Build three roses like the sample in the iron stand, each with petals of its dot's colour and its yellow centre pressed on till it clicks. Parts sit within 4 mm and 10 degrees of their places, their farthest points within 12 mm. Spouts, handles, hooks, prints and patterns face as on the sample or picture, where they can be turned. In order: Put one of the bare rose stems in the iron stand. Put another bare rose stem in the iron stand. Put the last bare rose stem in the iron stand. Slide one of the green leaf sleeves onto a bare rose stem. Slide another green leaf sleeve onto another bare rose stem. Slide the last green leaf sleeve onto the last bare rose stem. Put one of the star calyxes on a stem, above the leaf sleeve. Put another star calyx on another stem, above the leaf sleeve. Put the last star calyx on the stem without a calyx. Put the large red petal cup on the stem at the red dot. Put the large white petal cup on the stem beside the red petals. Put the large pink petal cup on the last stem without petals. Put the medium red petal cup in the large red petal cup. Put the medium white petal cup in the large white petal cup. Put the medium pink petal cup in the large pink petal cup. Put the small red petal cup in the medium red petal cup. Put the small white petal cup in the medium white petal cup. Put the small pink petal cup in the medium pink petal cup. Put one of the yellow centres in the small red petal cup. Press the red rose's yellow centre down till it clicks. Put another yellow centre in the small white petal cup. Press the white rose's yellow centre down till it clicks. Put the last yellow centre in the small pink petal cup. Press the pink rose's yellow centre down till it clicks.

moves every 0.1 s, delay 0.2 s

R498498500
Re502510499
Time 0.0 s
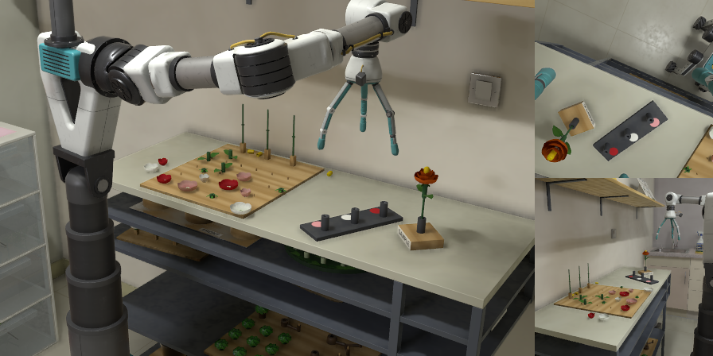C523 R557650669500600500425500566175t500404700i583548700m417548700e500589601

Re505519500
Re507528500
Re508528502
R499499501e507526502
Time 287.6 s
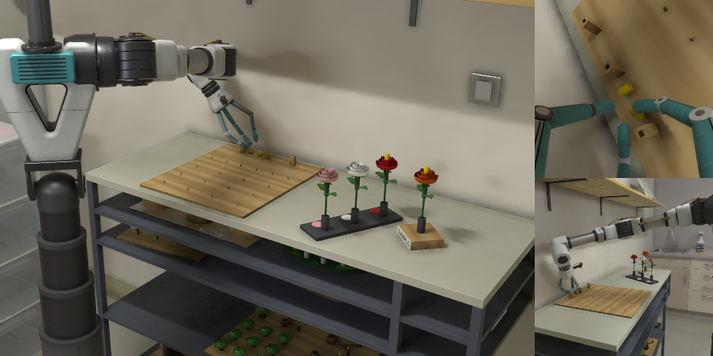C523 R490717850560579488422561515025t500481700i516509700m484510700e467630776

hold
R499503498500501499500
R499508497500502499500
R499512498500503499500
R499512498501503500500
R499511498
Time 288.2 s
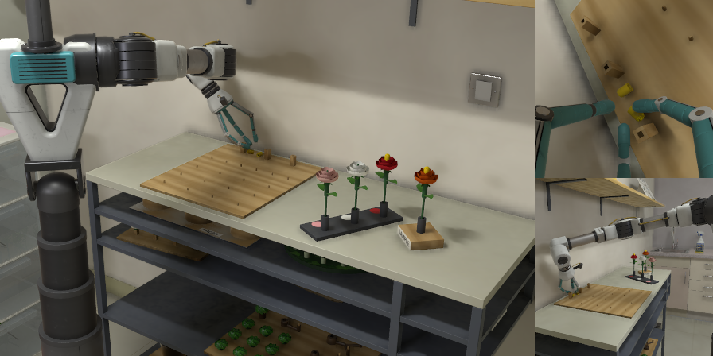C523 R490719850560579487423562516025t500481700i516509700m484510700e466631777

R499508498
R499505498500500500500
hold
hold
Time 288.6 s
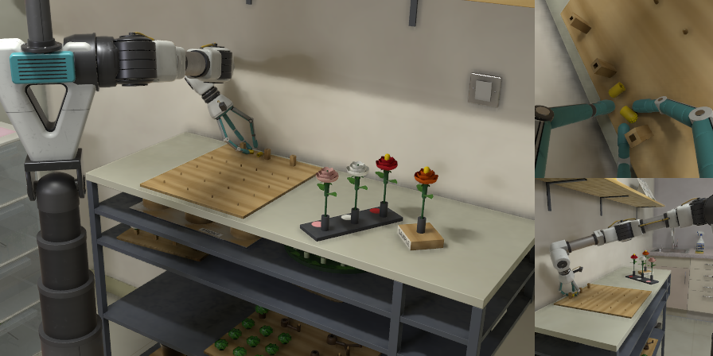C523 R490723850560579486423561518025t500481700i516509700m484510700e464633777

hold
R499498498501501500500t500503500i497498500m502498500
R499498498502502500500t500506500i495497500m504497500
Rm504497500
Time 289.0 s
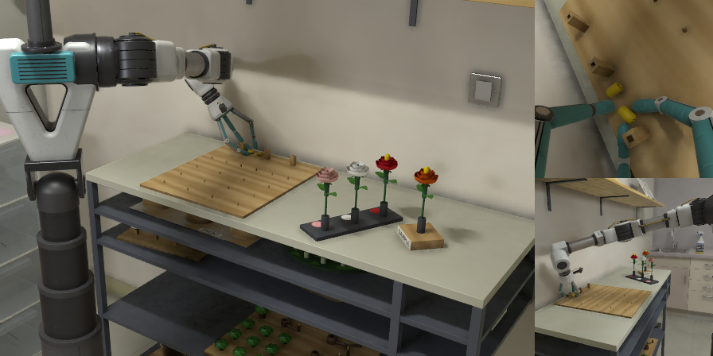C523 R490724850560579486423561518021t500483700i515508700m485508700e463633777

Rt500501500m501500500
Rt500503498i495497498m505498498
Rt500503499
Rt500503499i495498498
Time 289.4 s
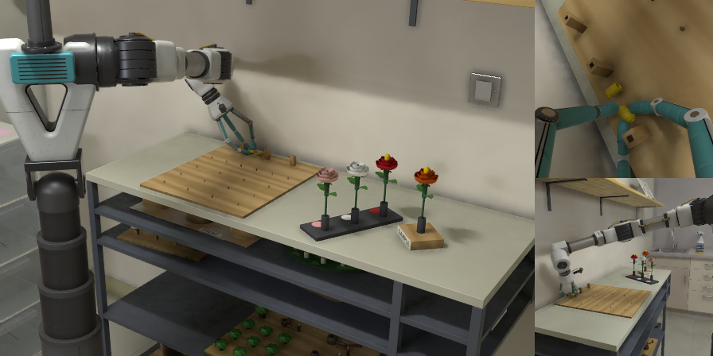C523 R490724850560579486423561520014t500487699i512506700m487507699e464633777

Rm505498499
R500496499t500501500
R500493499
R499488498
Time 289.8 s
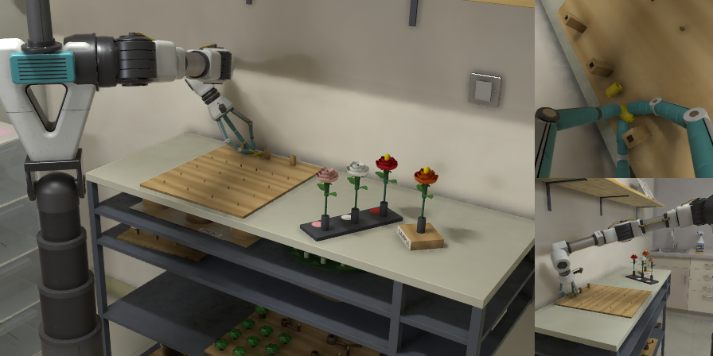C523 R490724850560579486423561520011t500490698i511505699m488505699e464633777

R499483498
R501480495501500502500
R506480490502500507500
R512480481503500513500
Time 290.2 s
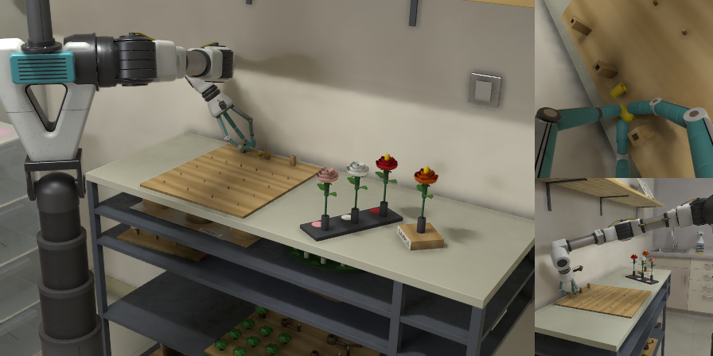C523 R490719850559579486423561520011t500490698i511505699m488505699e466631776

R519480472504500519500
R524480466505499523500
R526482462505499525500
R527485461505499525500
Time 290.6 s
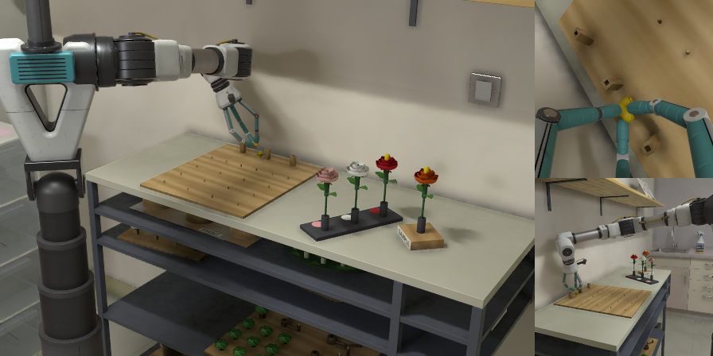C523 R494714843544589490414545522011t500490698i511505699m488505699e484627765

R527489460505499525500
R527494460505499525500
R527499460505498525500
R527504461506499525500
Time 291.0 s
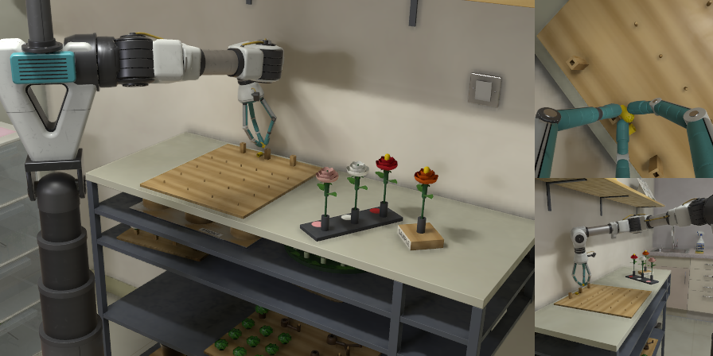C523 R502712830517598496404517522011t500490698i511505699m488505699e502623746

R527509462506499526500
R526514463506499526500
R526516465506499525500
R524517468505499523500
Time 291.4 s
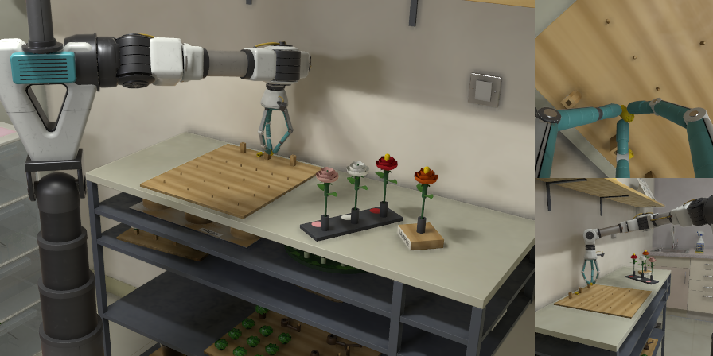C523 R509715818488599502403488521011t500490698i511505699m488505699e511620729

R521516471505499520500
R516514477504499517500
R511512483504500513500
R506509488503500509500
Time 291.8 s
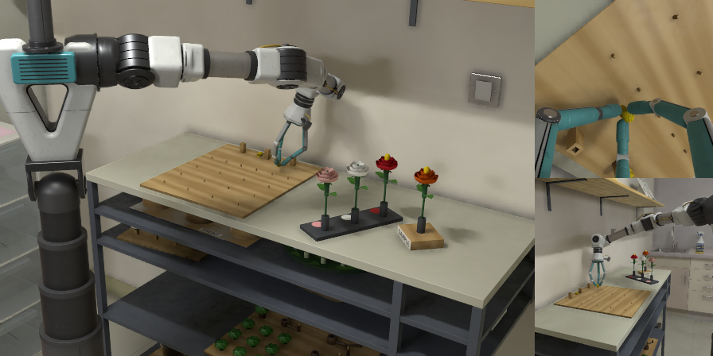C523 R515720809464593506409463518011t500490698i511505699m488505699e514621723

R503507492
R501504495500500500500
R499501497499500495500
R498499498498500492500
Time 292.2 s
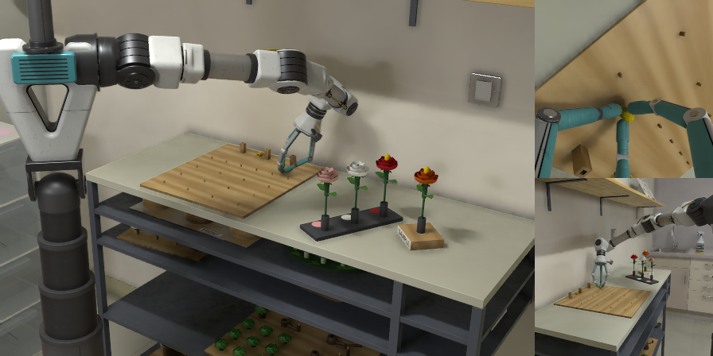C523 R517723806457590509412456517011t500490698i511505699m488505699e513623723

R498498498498500490500
R498498498498500491500
R499499499498500491500
R499499499498500491500
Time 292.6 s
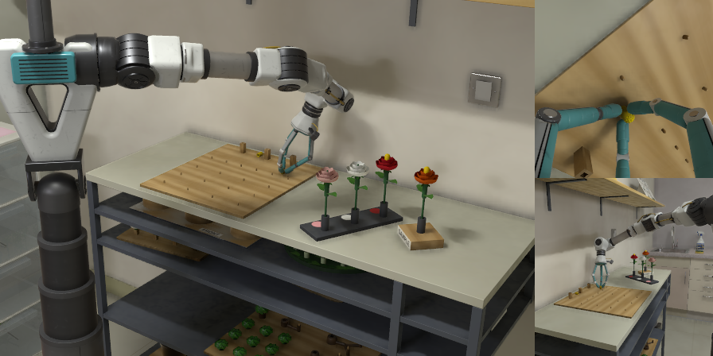C523 R517723806466594507408465518010t500490698i511505699m488505699e514620722

R499499499498500490500
R499499499498500490500
R498499499498500490500
R498498499499500492500
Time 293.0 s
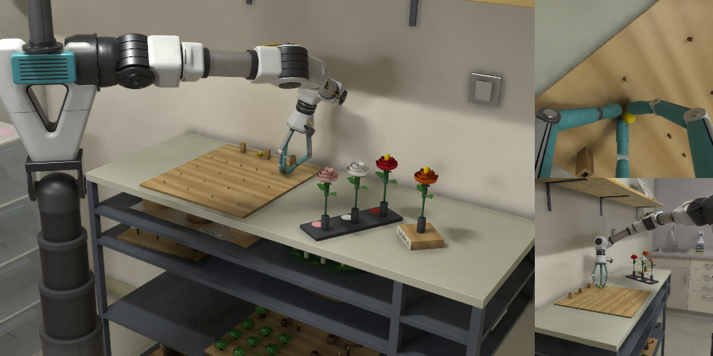C523 R518724806476597505405476519010t500490698i511505699m488505699e514618721

hold
hold
hold
R499499499
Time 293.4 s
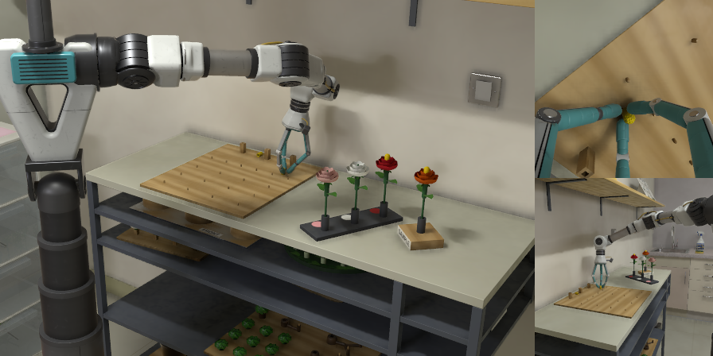C523 R519724806483598504403482519010t500490698i511505699m488505699e515617721

hold
hold
hold
hold
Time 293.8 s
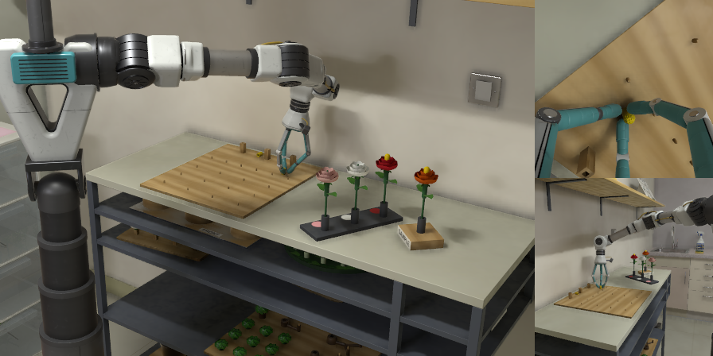C523 R519724806483598504403482519010t500490698i511505699m488505699e515617721

R498500499
hold
hold
hold
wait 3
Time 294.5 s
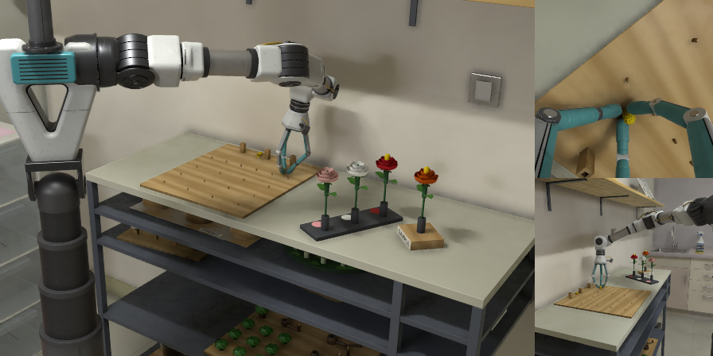C523 R518724806483598504403482519010t500490698i511505699m488505699e515618721

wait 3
Rt500497500i499501499m501501499
Rt500492501i504504501m497504500
Rt500490501i507505501m494505501
Ri506504501m495504501
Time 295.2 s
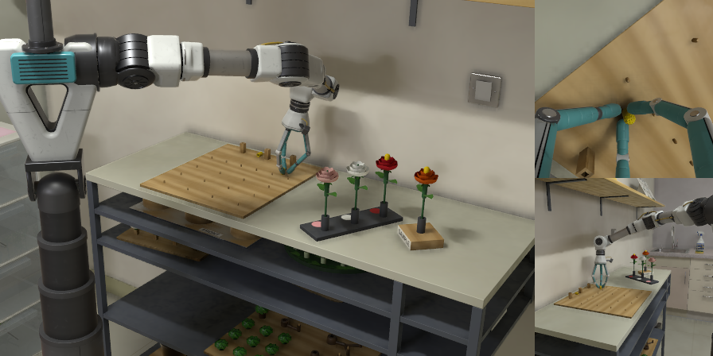C523 R518724806483598504403482519015t500486699i512506699m487507699e515618721

hold
R499498498500500499500t500497501
R498498499499500498500
R496497499499500495500
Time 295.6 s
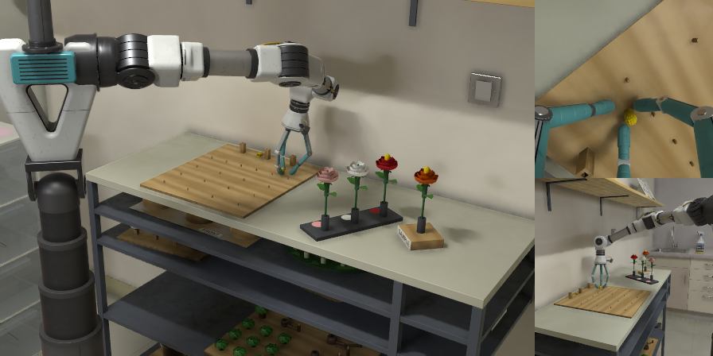C523 R518724806483598504403483519028t500480699i518510700m482510700e515618721

R494497500498500493500t500498500
R492496500498500491500
R492495501498500490500t500500499
R493495501498500491500t500501500
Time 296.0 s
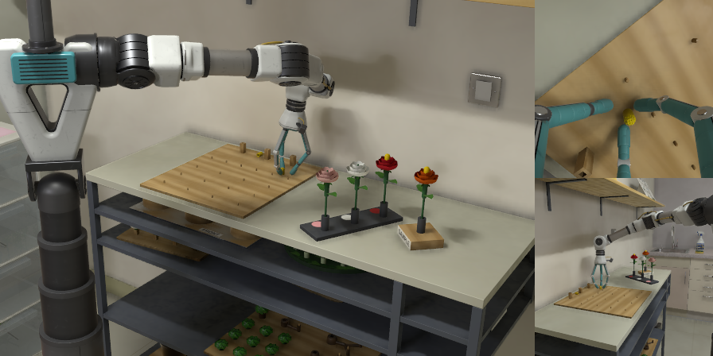C523 R518724806489599502402489519029t500478700i518510700m482510700e515617721

R495496501499500493500
R496497500499500495500
hold
hold
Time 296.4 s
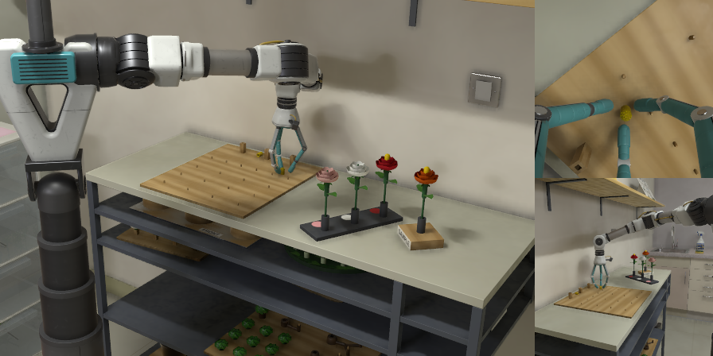C523 R517723806498600500402498520029t500479700i518510700m482510700e514617722

hold
Rt500501500i499500500m501499500
Rt500505500i495497500m505497500
Rt500505500
Rt500505500i495497500m505497500
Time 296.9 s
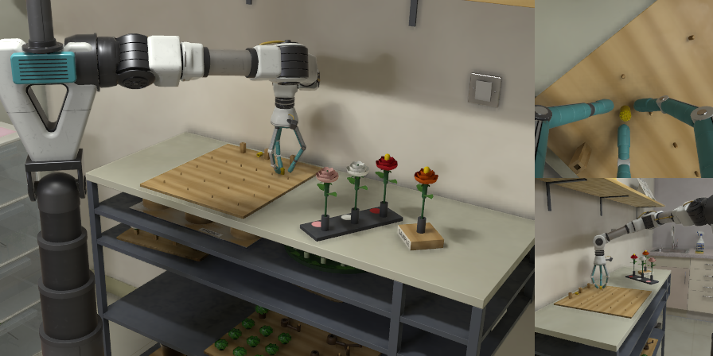C523 R516723806500600500402500519022t500482700i515509700m485508700e514617722

Rt500505500i495497500m505497500
Rt500505500i495497500m505497500
Rt500505500i499500500m501500500
Rt500501499i498499499m502499499
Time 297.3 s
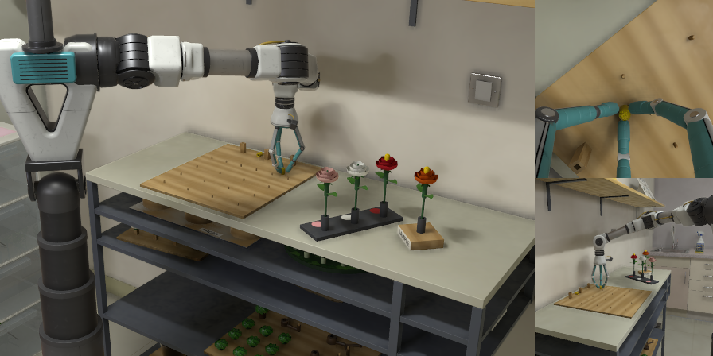C523 R516723806500600500402500519012t500488700i511506700m489506700e514617722

Rt500504498i492496497m508496497
Rt500508497i487492495m514492495
Rm513493495
Ri488494495
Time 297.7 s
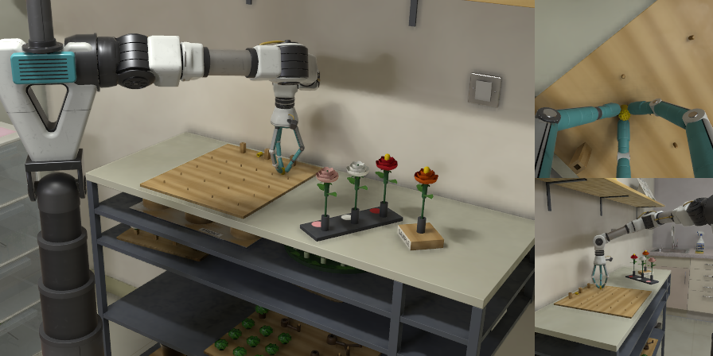C523 R516723806500600500402500519010t500489699i510505700m490505700e514617722

hold
hold
R498492499
R499485498
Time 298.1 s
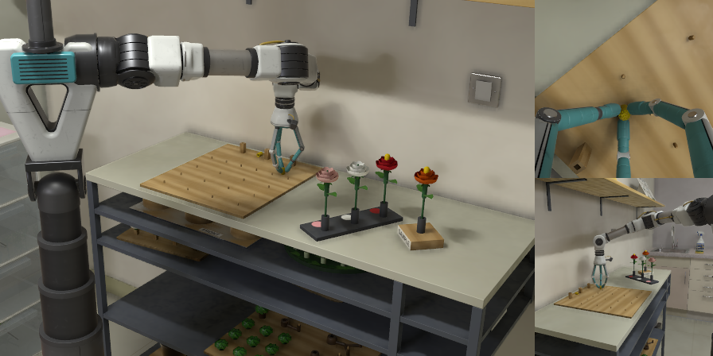C523 R516723806500600500402500519009t500489699i510505700m490505700e514617722

R502479492
R508477483
R515474468
R522471456
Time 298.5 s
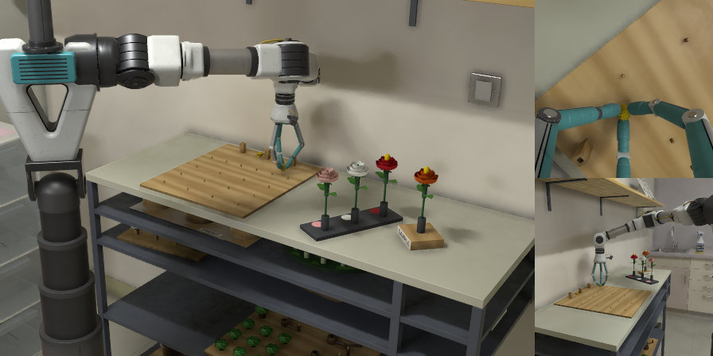C523 R517718804500600500402500519009t500489699i510505700m490505700e515615719

R526469447e508466455
R529468443
R529468442
R530468441
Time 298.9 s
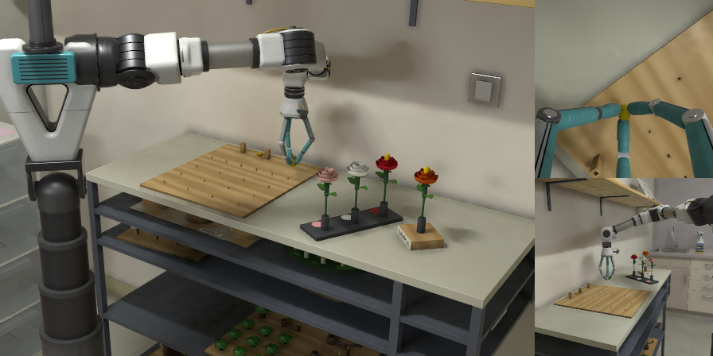C523 R526709789500600500402500519009t500489699i510505700m490505700e518603705

R529468441
R529468441e494473453
R529469441e492477454
R530469441e490480455
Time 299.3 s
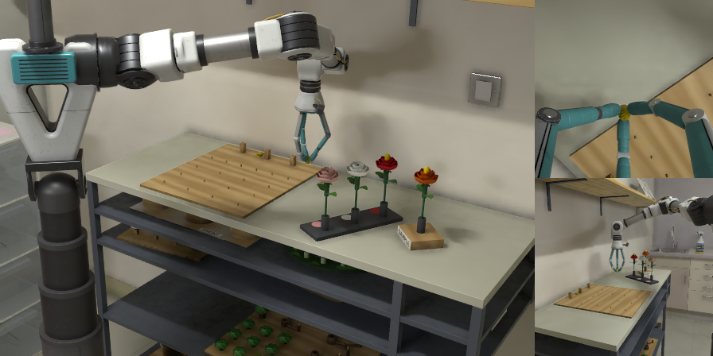C523 R536699770500600500402500519009t500489699i510505700m490505700e517591688

R530469441e489483458
R530468441
R529468441
R529469442
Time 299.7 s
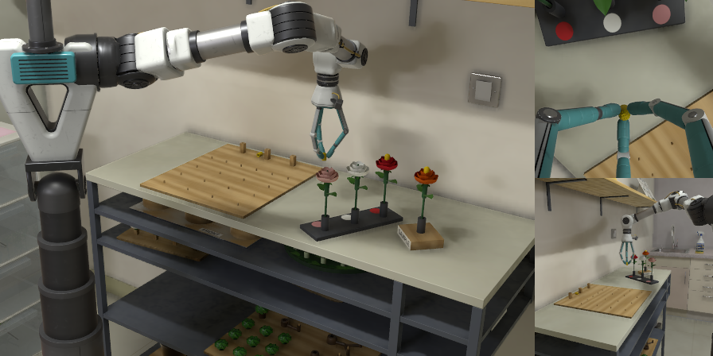C523 R547689750500600500402500519009t500489699i510505699m490505700e513583672

R528470444e487493468
R527472448e489497473
R523477455
R518484463
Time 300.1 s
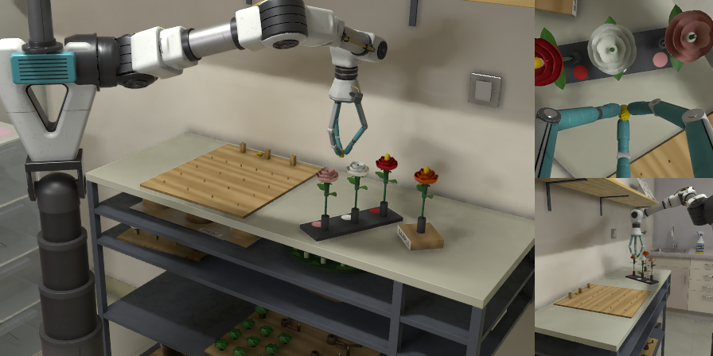C523 R557679732500600500402500519009t500489699i510505699m490505700e508579660

R512493475
R507500485
hold
hold
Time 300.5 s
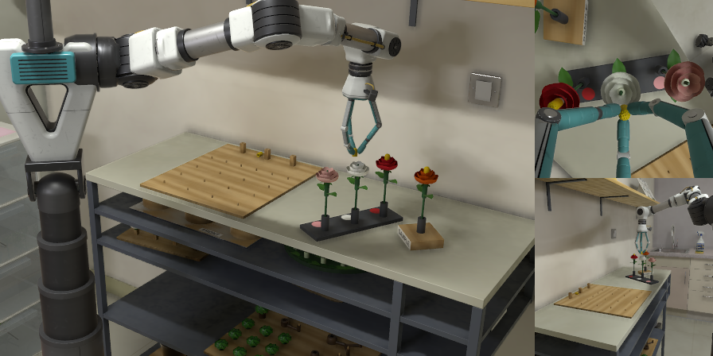C523 R562676721499600500402499519009t500489699i510505699m490505700e505578655

hold
Ri488495496m512495496
hold
hold
hold
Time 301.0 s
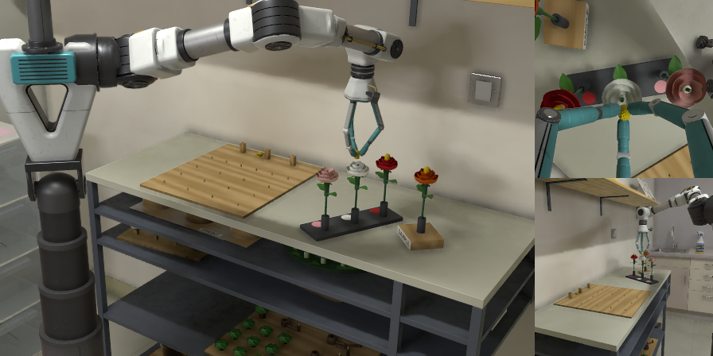C523 R563676720499600500402500519009t500489699i510505700m490505700e505578654

hold
R498499502
R498499503
hold
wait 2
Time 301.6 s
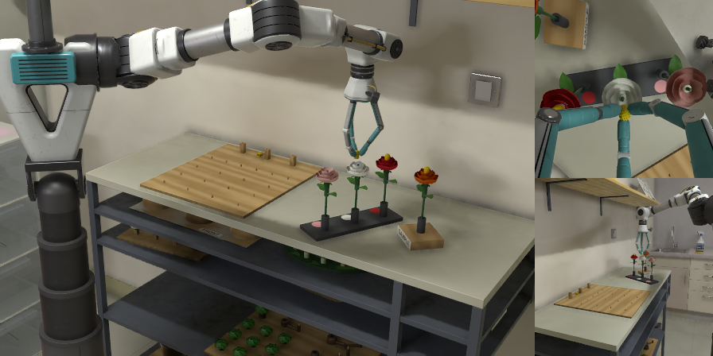C523 R562676721499600500402500519009t500490699i510506700m490506700e505578655

R501502496
R503506493
R503507493
R501506496
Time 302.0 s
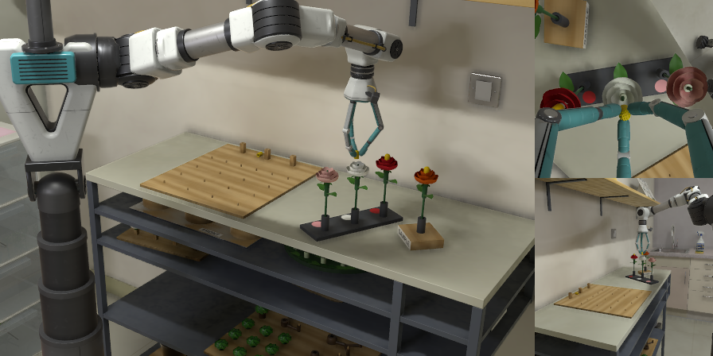C523 R563677720500600500402500519009t500490699i510506700m490506700e505579655

R499505500
R499505501
R499505501
R499504501
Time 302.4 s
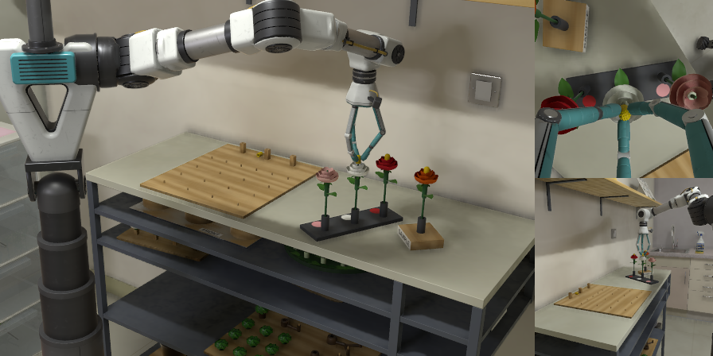C523 R564679719499600500402499519009t500490699i510506700m490506700e506580655

R498502501m513494495
hold
hold
hold
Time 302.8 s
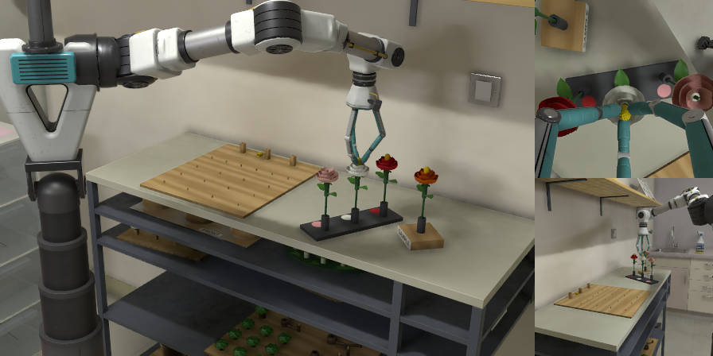C523 R564681719500600500402500519009t500490699i510506700m490506700e506580655

hold
Rt500505498i491496496m510496496
Rt500502500i497499499m503499499
Rt500499500i501500500m499500500
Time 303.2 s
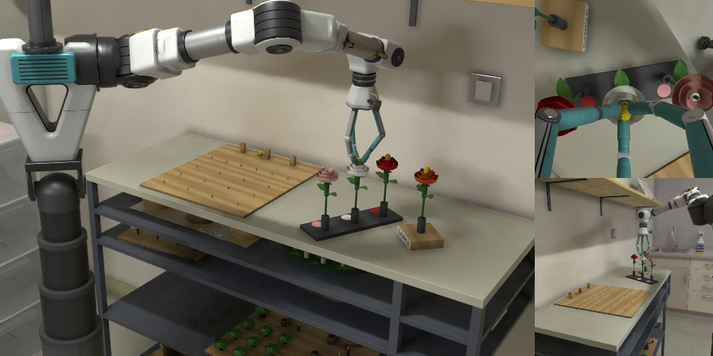C523 R564681719500600500402500519010t500490699i511506700m490506700e506580655

Rt500499500i501500500m499500500
Rt500498500i501501500m499501500
Rt500498500i502501500m498501500
Rt500497500i503502500m497502500
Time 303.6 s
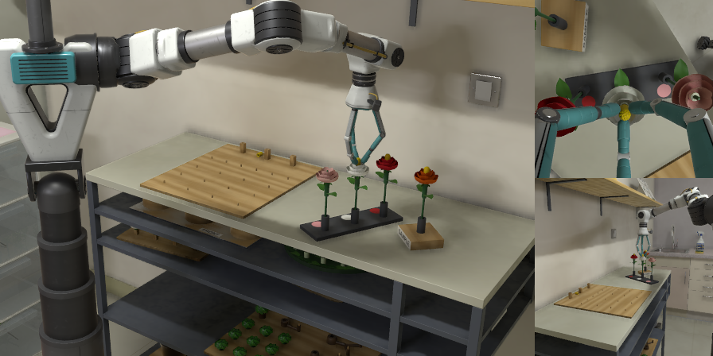C523 R564681719500600500402500519013t500488699i512507700m488506700e506580655

hold
hold
hold
hold
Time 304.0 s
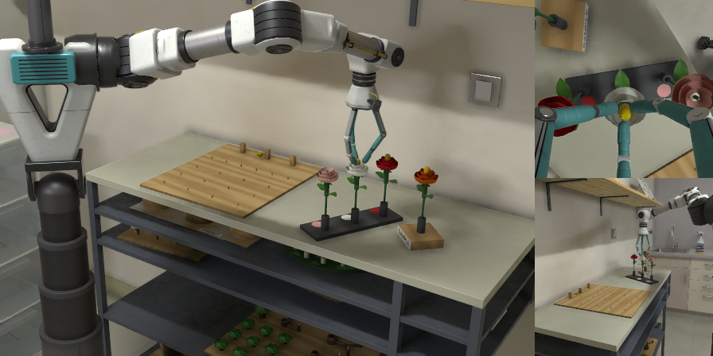C523 R564681719500600500402500519020t500485699i515508700m486508700e506580655

R498494500t500499500i499500500
R498490500
R498490500m500500499
hold
